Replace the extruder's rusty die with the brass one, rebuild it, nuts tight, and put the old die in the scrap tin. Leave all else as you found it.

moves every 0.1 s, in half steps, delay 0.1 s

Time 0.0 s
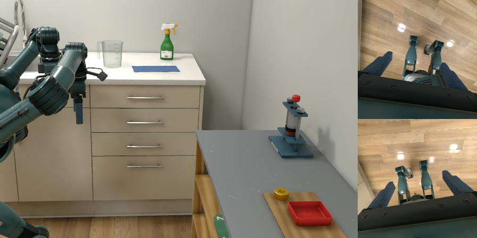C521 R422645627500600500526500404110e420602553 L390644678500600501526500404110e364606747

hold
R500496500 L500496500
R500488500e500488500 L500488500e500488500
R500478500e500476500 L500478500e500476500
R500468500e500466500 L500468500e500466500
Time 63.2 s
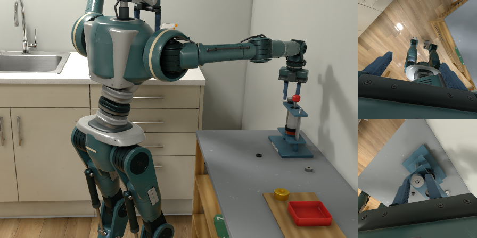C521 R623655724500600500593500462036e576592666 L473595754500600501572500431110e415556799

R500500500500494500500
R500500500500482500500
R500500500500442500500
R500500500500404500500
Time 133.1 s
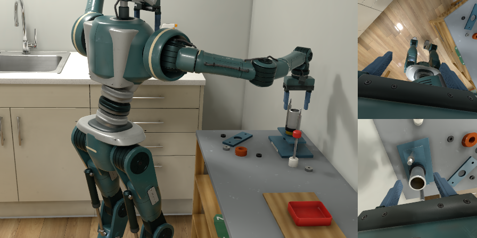C521 R624658701500600500400500491072e576606643 L473595754500600501572500431110e415556799

R487504406
R485510405
R487514406
R486518410
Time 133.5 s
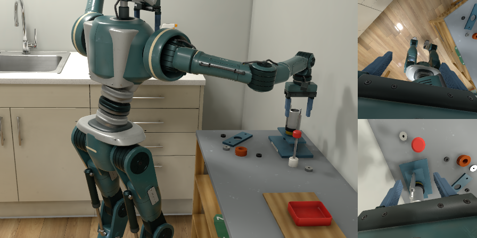C521 R621659680500600500400500491072e571605624 L473595754500600501572500431110e415556799

R490520427
R491520448
R495514474
hold
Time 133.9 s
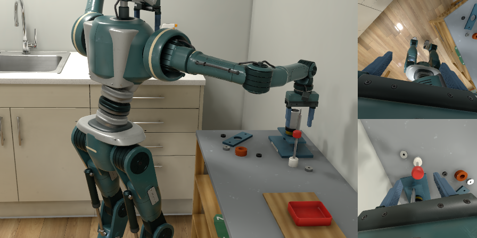C521 R619663668500600500400500491072e566603614 L473595754500600501572500431110e415556799

R500500500
hold
R502504501500500500474
R500524500
R498546499
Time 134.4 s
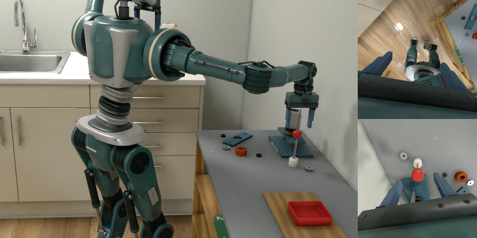C521 R619664668500600500400500491064e566603615 L473595754500600501572500431110e415556799

R498546499
R501532498
R501516498
hold
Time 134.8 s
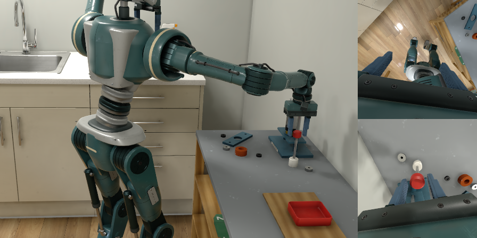C521 R619673668500600500400500491046e567605615 L473595754500600501572500431110e415556799

hold
hold
R500498500500500500460
R500500500500500500460
R500500500500500500460
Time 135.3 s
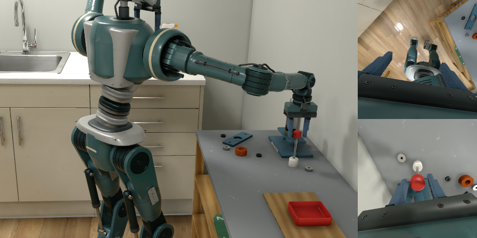C521 R619673668500600500400500491037e567605615 L473595754500600501572500431110e415556799

R500500500500500500467
hold
hold
R500494500
R500482500
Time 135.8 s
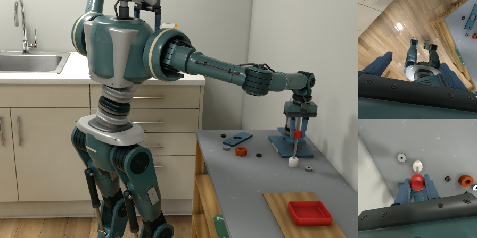C521 R619673668500600500400500491031e567605615 L473595754500600501572500431110e415556799

R502464501
R501444503
R500422504
R501406510
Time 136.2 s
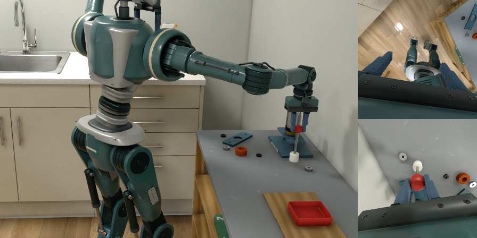C521 R619663668500600500400500491031e566603614 L473595754500600501572500431110e415556799

R502398515
R504396521e516482524
R506398529e519482535
R506402541e525482548
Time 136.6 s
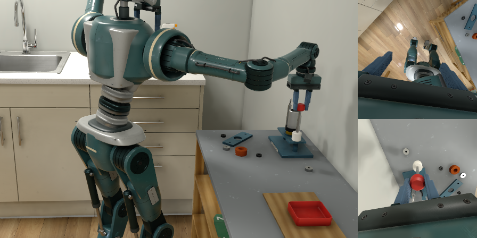C521 R619641672500600500400500491031e569599619 L473595754500600501572501431110e415556799

R506410552
R509418566
R510436581e523466582
R512458593e518454586
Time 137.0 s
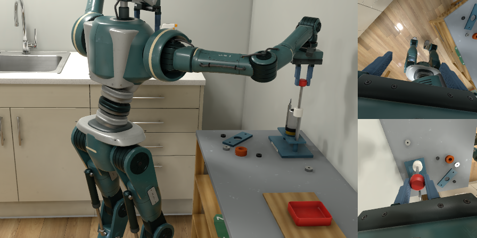C521 R621622684500600500400500490031e575594635 L473595754500600501572501431110e415556799

R514486597e513466587
R515516595
R512538577
R507548546
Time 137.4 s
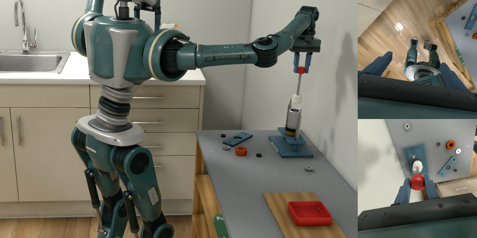C521 R624621705500600500400500490031e577590653 L473595754500600501572501431110e415556799

R502538520
R500518504
hold
R500500500
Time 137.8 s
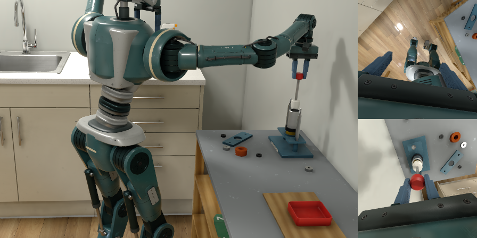C521 R624628709500600500400500490031e577592654 L473595754500600501572500431110e415556799

hold
R501504498
R501510498
R501516498
R501520498
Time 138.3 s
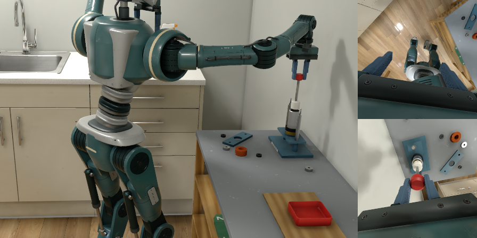C521 R624629709500600500400500490031e577593654 L473595754500600501572500431110e415556799

R501532498
R500552500
R500566500
R500572500
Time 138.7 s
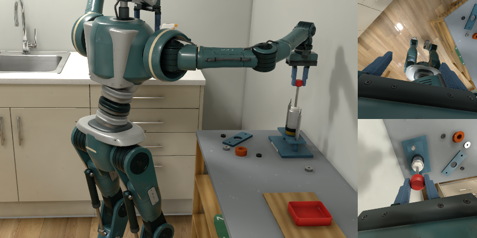C521 R625638709500600500400500491031e577598652 L473595754500600501572500431110e415556799

R498562499
R498546499
R500526500
hold
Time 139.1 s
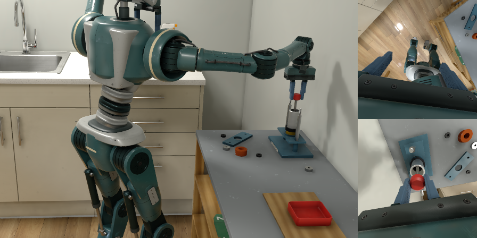C521 R624651709500600500400500491031e577602651 L473595754500600501572500431110e415556799

R500504500
hold
hold
R501504498500500500537
hold
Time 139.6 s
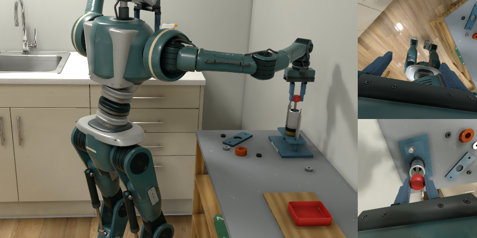C521 R624651709500600500400500491031e577602651 L473595754500600501572500431110e415556799

hold
hold
hold
hold
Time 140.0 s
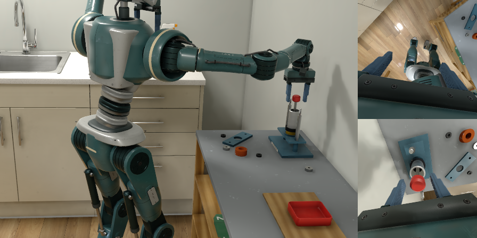C521 R625651709500600500400500491067e577602651 L473595754500600501572500431110e415556799

hold
hold
R500496500
R500490500
R499478502
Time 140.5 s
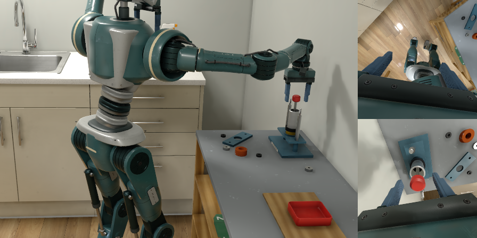C521 R625651709500600500400500491068e577602651 L473595754500600501572500431110e415556799

R499466502
R493456503500504500500
R482448506500510500500
R461456514500516500500
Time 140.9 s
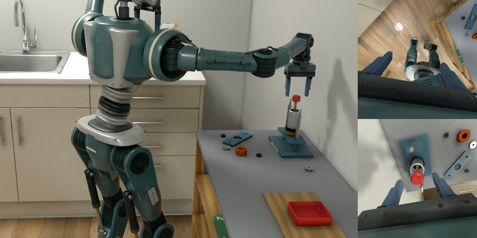C521 R624643709500600500400500493068e577598651 L473595754500600501572500431110e415556799

R434480524500520500500
R418510528499522502500
R412532529499524502500
R415546528500528500500
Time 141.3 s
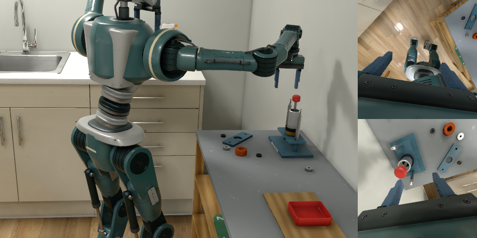C521 R609640714500600500400500508068e577600647 L473595754500600501572500431110e415556799

R418554528500530500500
R423562526502530501500
R427568524502530501500
R433572523500530500500e498522511
